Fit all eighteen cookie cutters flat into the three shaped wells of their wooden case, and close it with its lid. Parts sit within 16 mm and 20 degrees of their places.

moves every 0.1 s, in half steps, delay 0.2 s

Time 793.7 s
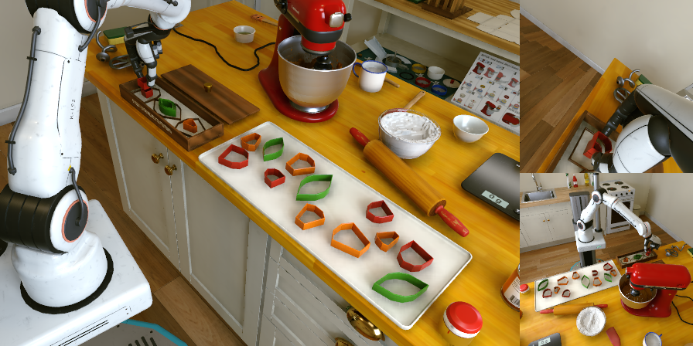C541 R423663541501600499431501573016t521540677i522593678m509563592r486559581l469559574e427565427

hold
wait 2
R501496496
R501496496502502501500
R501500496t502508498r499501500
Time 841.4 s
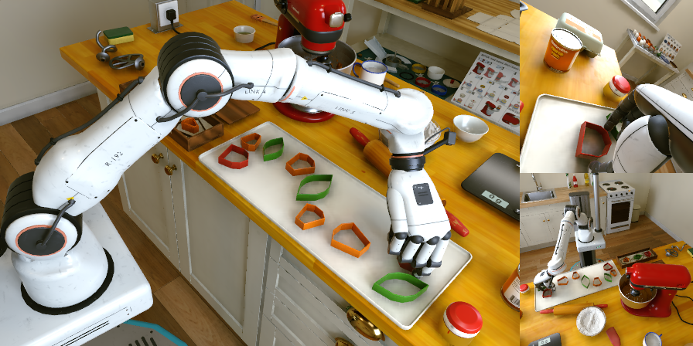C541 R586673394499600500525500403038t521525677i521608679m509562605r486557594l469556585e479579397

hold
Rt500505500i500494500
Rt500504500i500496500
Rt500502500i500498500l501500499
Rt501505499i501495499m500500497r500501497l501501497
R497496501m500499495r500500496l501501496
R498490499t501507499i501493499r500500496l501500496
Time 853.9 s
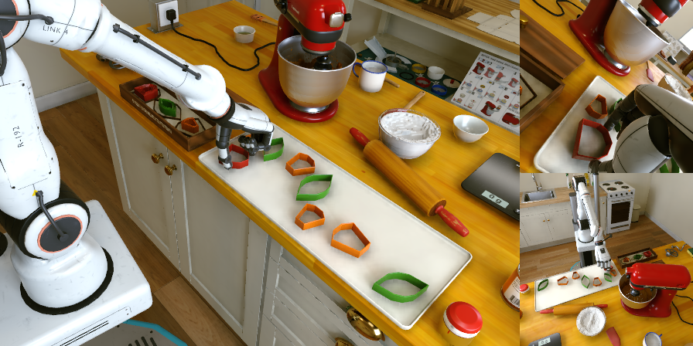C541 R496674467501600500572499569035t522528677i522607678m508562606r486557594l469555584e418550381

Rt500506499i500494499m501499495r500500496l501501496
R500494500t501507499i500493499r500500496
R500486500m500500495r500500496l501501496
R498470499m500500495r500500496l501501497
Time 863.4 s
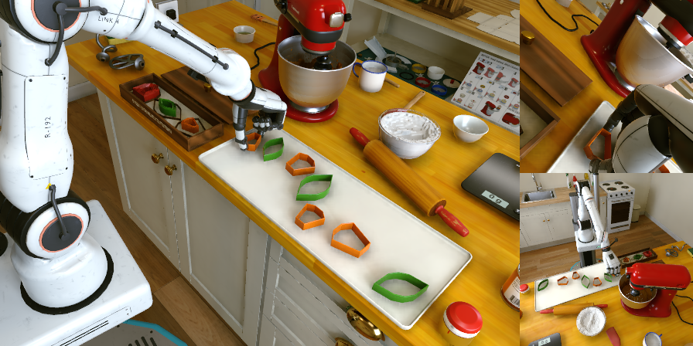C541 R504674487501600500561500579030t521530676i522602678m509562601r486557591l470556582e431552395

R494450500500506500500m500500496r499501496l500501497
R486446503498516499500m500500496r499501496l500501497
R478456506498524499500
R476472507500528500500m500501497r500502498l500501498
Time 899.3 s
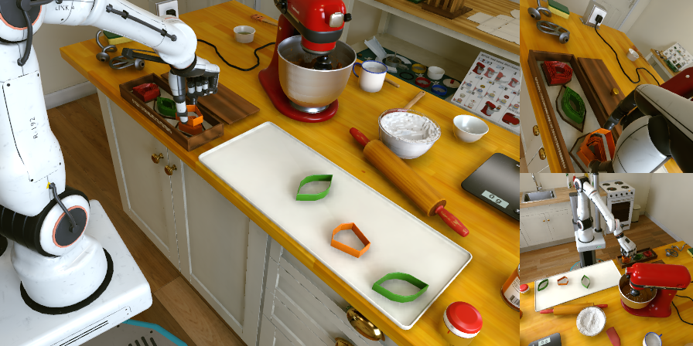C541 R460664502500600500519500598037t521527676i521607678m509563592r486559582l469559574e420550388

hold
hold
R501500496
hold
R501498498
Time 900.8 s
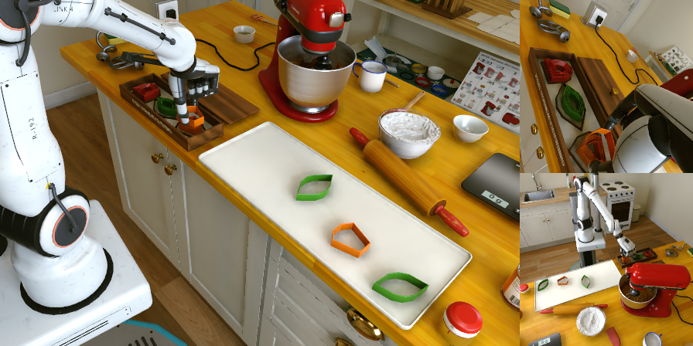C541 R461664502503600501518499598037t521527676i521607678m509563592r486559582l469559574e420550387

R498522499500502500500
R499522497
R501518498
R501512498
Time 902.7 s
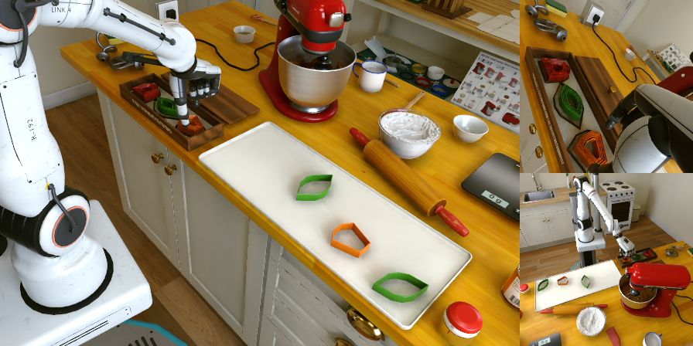C541 R462663500503600501521498598044t521521677i521612678m509562599r486558585l470556578e419550386

R580494418497532501500r500500503l500500503
R587500410498534499500r500501502
R590500409498534499500r500501502l500500502
R591500407498534499500r500501502l500501502
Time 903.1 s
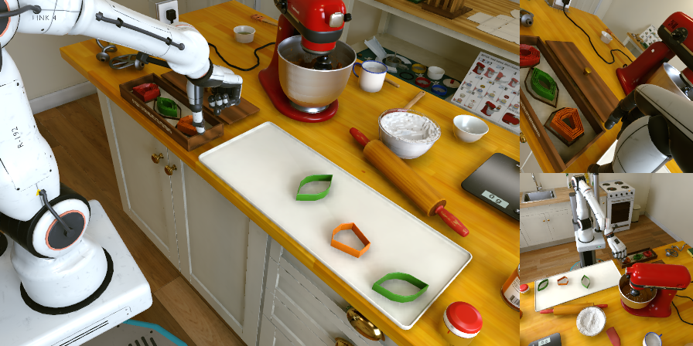C541 R478660485501600501541498591044t521521677i521612678m509562605r486555591l470554582e416549379

R591500407496534499500r500501502
R589502406496534499500
R588500408496534499500
R588500408496534499500
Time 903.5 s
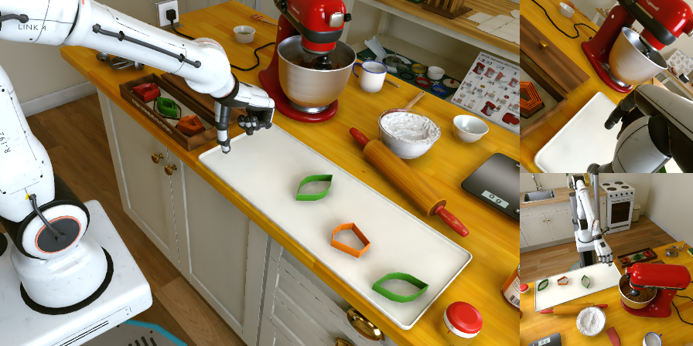C541 R497660466500600502563499578044t521521677i521612678m509562605r486557593l469555584e412550376

R589500406496534499500
R589502406496534499500
R589502406497534497500
R588502408497534497500
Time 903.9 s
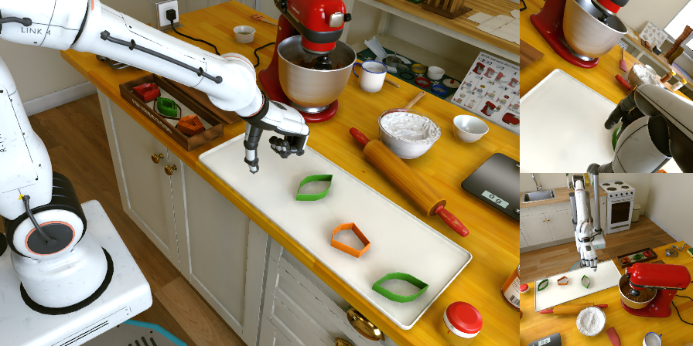C541 R517660447500600501580499559044t521521677i521612678m509562605r486557593l469555584e413549377

R588502408496534499500
R588504408496534499500
R588508408497534497500
R582516412497532497500
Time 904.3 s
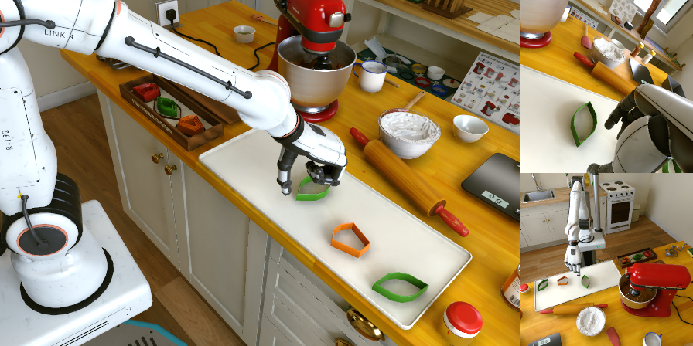C541 R536660428499600502593500537044t521521677i521612678m509562605r486557593l469555584e420550380

R575524420496530499500
R556528440496522499500
R537526461497514497500
R517516479497508497500
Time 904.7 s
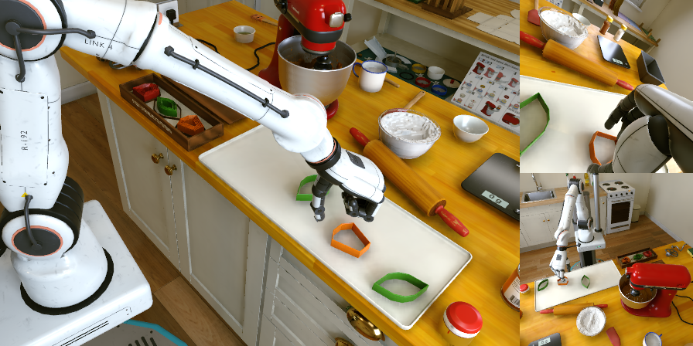C541 R553664410499600502599501515044t521521677i521612678m509562605r486557593l469555584e432551382

R506508491
hold
hold
R498498499499500497500
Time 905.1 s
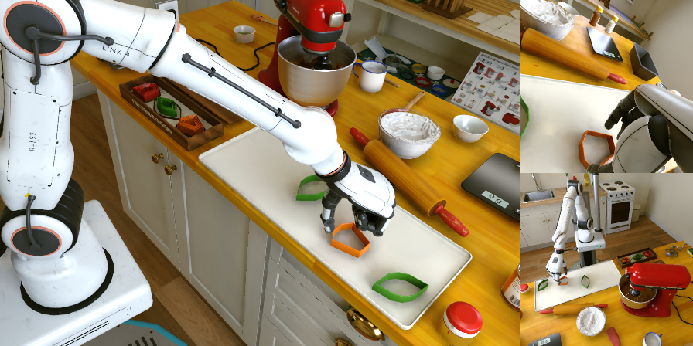C541 R557667407499600501599500510044t521521677i521612678m509562605r486557593l469555584e437552382

hold
hold
hold
hold
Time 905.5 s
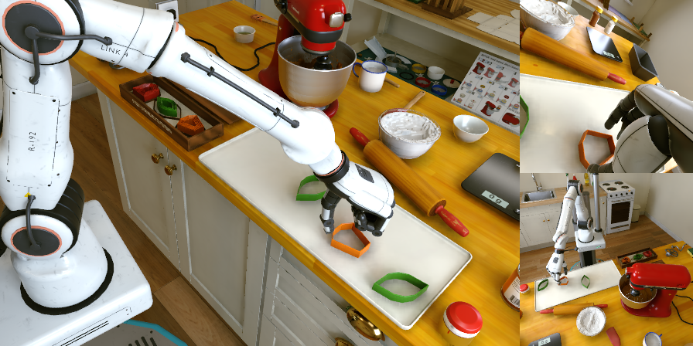C541 R557667407501600500599499510044t521521677i521612678m509562605r486557593l469555584e437552382

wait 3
R496502499t500496500i500503500
R496506499
R498512499498500499500
R498518499t500499500
R497520501
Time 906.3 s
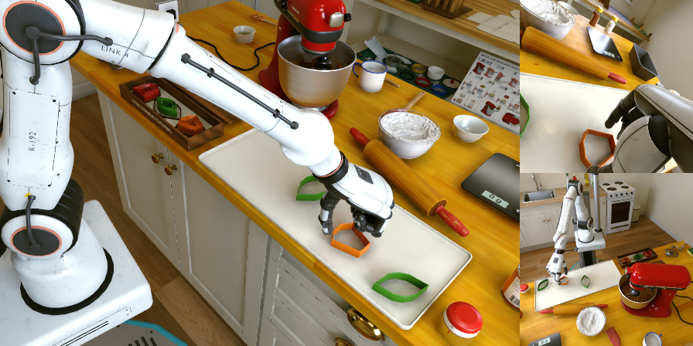C541 R557668407501600500599499510049t521518677i521615678m509562605r486557593l469555584e437552382

R498518499
R498514499
R498508499
hold
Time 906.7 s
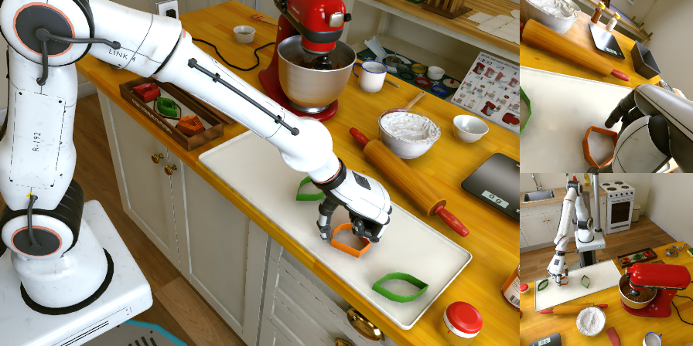C541 R557673407501600500599499510049t521517677i521615678m509562605r486557593l469555584e439553383

hold
Rt500504500i500497500
Rt500506500i500495500
Ri500495500
Rt500504500i500495500
Rt500501500i500498500
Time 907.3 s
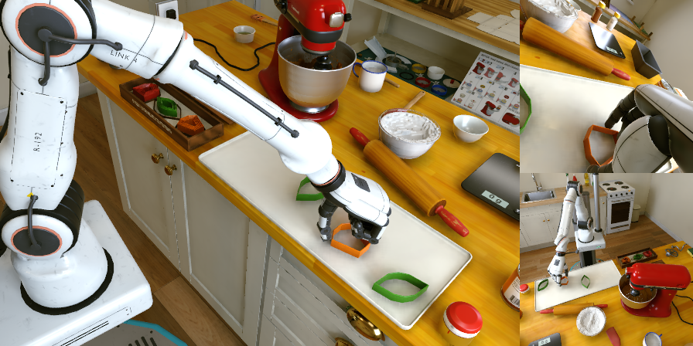C541 R557674407501600500599499510045t521521677i521612678m509562605r486557593l469555584e440553383

Rt500505499i500495499m500500498r500500498l501500498
Rt501506499i501494499m500499495r500500496l501501496
R498494499t501507499i501493499r500500496
R498488499t500507500m500500495r500500496l501501496
R498472499m500500495r500500496l501501497
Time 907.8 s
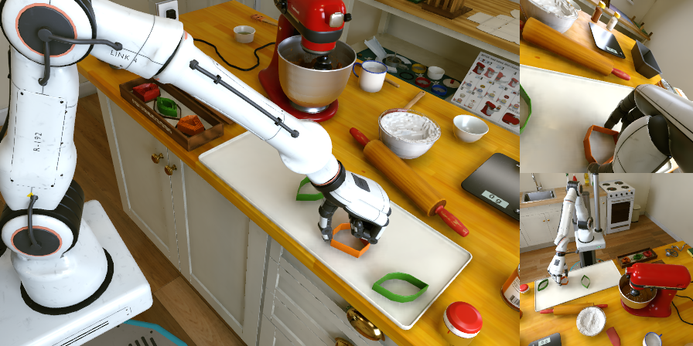C541 R557673407501600500599499510041t522523676i522609678m509561601r486557590l470556581e440553383

R497458503m500500496r500501496l500501497
R487448512m500500496r500501496l500501497
R475448525
R454458544m500501497r499501497l500501497
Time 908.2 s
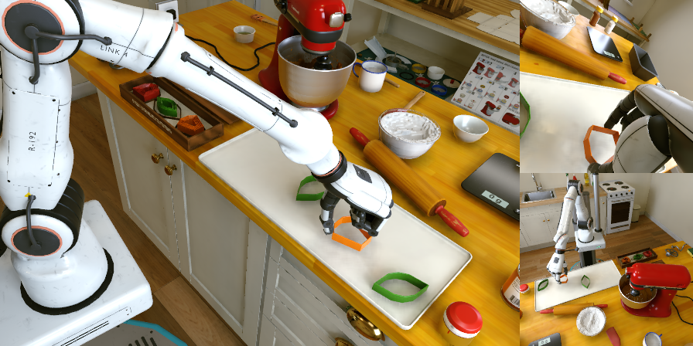C541 R556667407501600500599499510041t521523677i522609678m509561595r486558585l470557577e437552382

R436472565499500502500
R424484577
R417494583t501507499m500501499r500502499
R414500586
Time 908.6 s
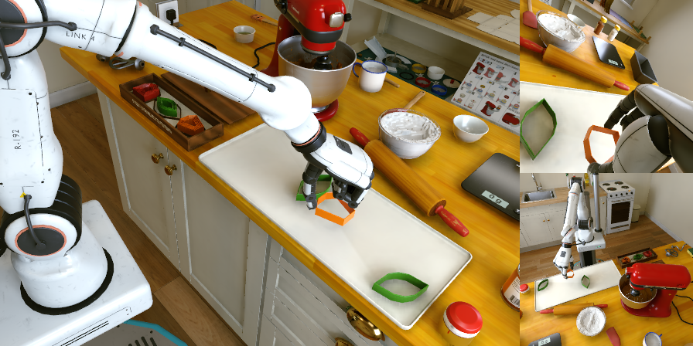C541 R545659418501600499600499510041t521523677i522609678m509562592r486558582l469559574e426550382

R414500586501500503500
R414500586
R413502588
R413502588
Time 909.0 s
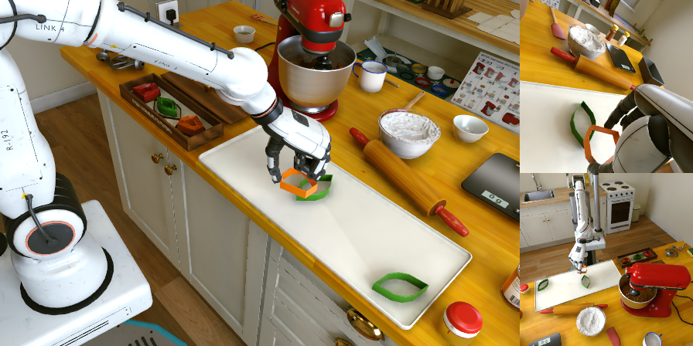C541 R526658436502600499600498509042t522523676i522609678m509563591r486560581l469559574e416549379

R416500587
R416502587
R414502586
R414502586501500503500
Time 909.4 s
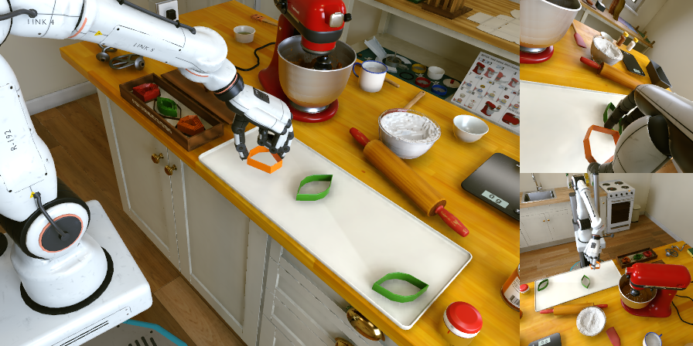C541 R508658455502600499600498509042t522523676i522609678m509563591r486560581l469559574e414549377

R414502586
R413502588
R416502587
R414504586
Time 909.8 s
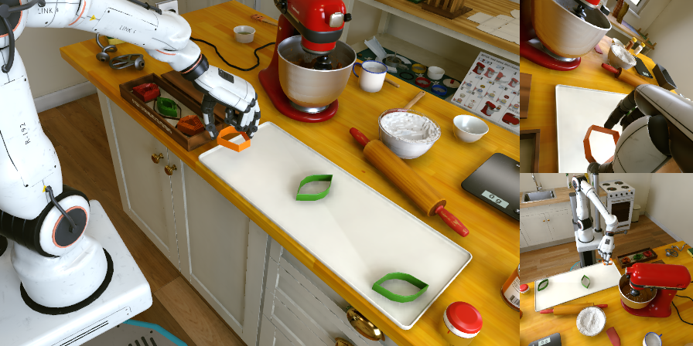C541 R489659474502600500600498509042t522523676i522609678m509563591r486560581l469559574e417549381

R415508584
R421514579
R431518571
R450518551
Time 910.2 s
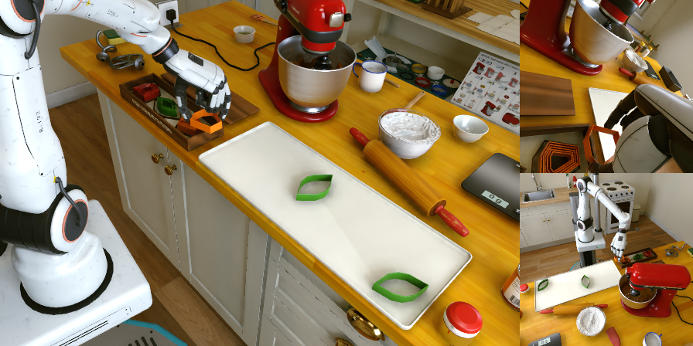C541 R470660492502600500600498509042t522523676i522609678m509563591r486560581l469559574e419551392

R468516532
R484512513
R494506504501500503500
hold
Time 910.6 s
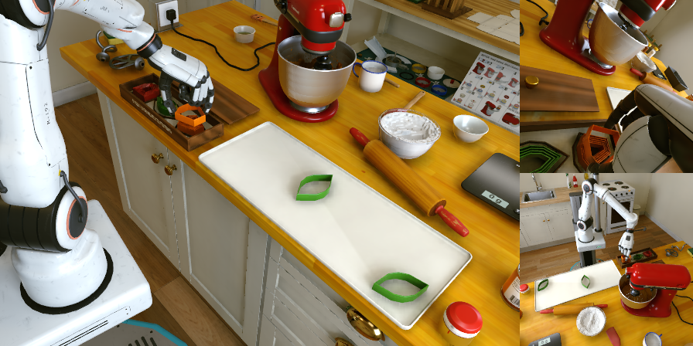C541 R460663502501600499600499509042t522523676i522609678m509563591r486560581l469559574e418553403

hold
hold
hold
hold
R501500496
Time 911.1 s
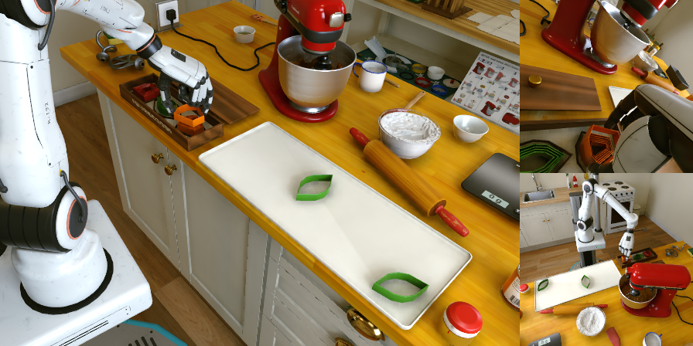C541 R460664503500600500600500509042t522523676i522609678m509563591r486560581l469559574e418553404

hold
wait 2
R501498496497498501500
R503498497496498500500
R503500497
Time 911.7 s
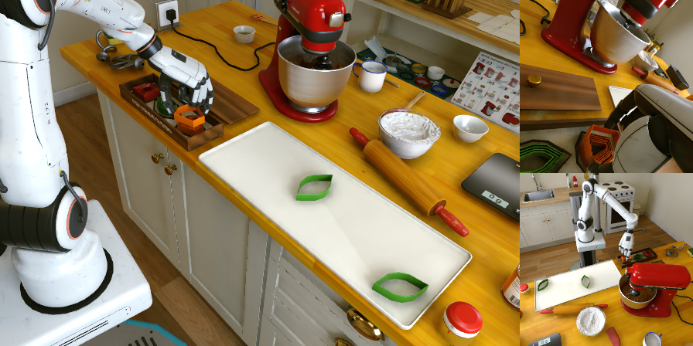C541 R460664502500600499600500509042t522523676i522609678m509563591r486560581l469559574e418553404

R501504498
R500510496
R499516497
R499520497500500500500
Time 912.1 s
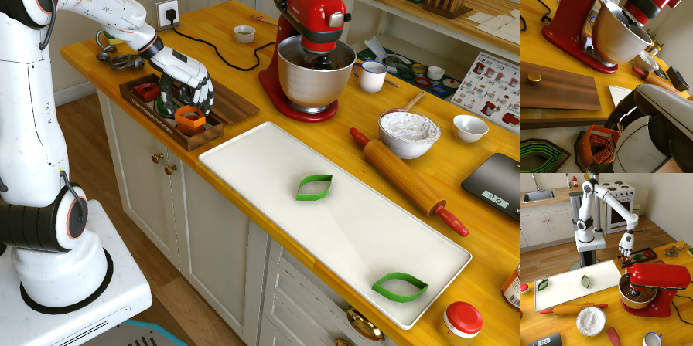C541 R460665502500600498600500510042t522523676i522609678m509563591r486560581l469559574e419553405

R498522499
R498522499
R501520498500502500500
R501512498
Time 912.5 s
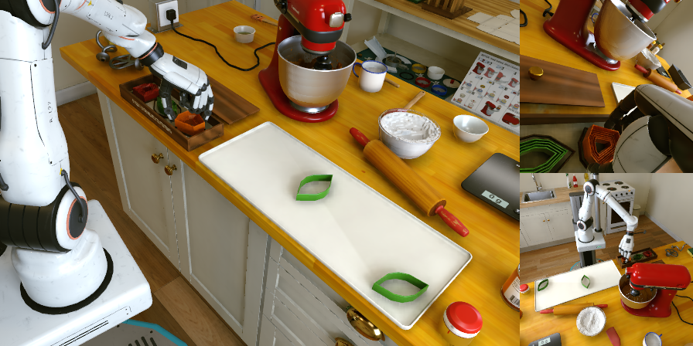C541 R460670502500600497600500510042t522523676i522609678m509563591r486560581l469559574e419554407

R501506498
hold
hold
hold
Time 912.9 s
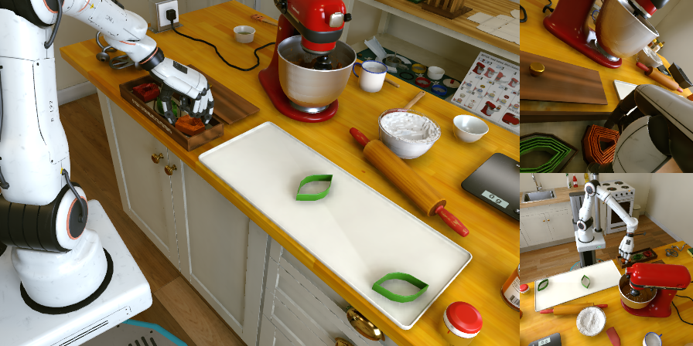C541 R460672502500600497600500509042t522523676i522609678m509563591r486560581l469559574e419555409

Rt500503500i500497500
R499500497t499500500i500499500
Rt500499500i500501500
R500496496t500498500i500502500
R501484496t500498500i500502500
R501470498t500497500i500503500
R504458495t500496500i500503500m500499503r500499502l500499502
R509452488500502500500t500498500m500499508r500498506l500500504
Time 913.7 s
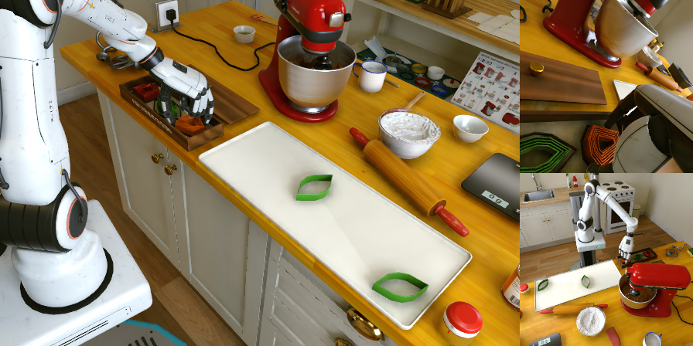C541 R460671502500600497600500509045t521521677i521612678m509563591r486560581l469559574e419554408

R527458470500506500500m500499510r500499506l500499505
R545468451500510500500m500500508r500499503l500499504
R562484430500514500500m499500505r500500503
R574494416500516500500m499500503r500500503l500500502
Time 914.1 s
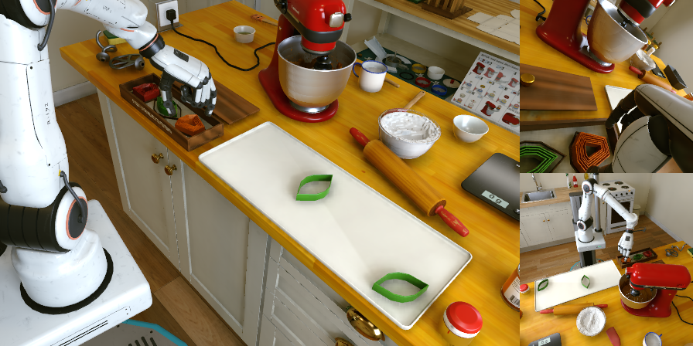C541 R463662499500600497600500507049t521518677i521614678m509562599r486558587l469558578e419553402

R581498410500516500500m500500502r500500503l501500502
R584498407500518500500r500500503l501500502
R582498408499520497500r500500503l501500502
R583498406499520497500r500499502l500499502
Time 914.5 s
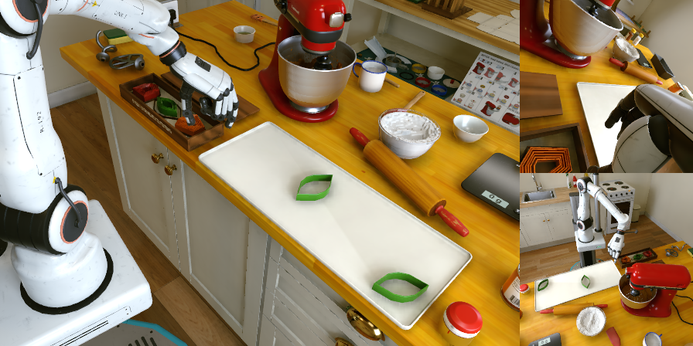C541 R478660483499600498600501496049t521518677i521614678m509562605r486558590l469557581e420550392

R583498406499518497500r500499502
R584500407499518497500
R582500408497518497500l501499501
R582498408497520497500
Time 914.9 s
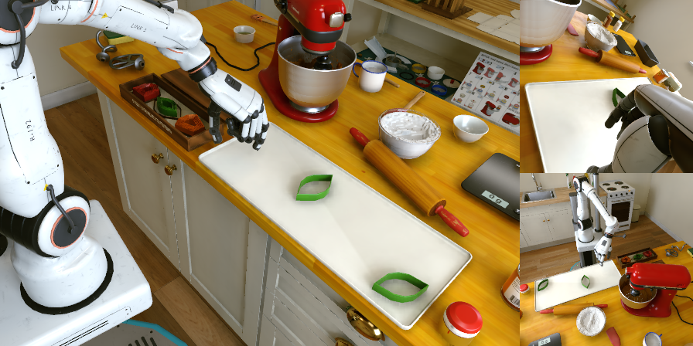C541 R497660463498600499598502482049t521518677i521614678m509562605r486557593l469556584e419550385

R583498406500520496500
R583500406500518496500
R582500408497518497500
R584500408497520497500
